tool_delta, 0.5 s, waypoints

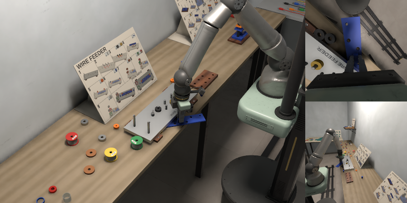R 123 1173 1329, 0 100 0, 25 0 -97, 13. Base. Camera 1201, 0 63 78, 100 0 0

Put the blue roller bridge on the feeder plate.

R525515499500500482487
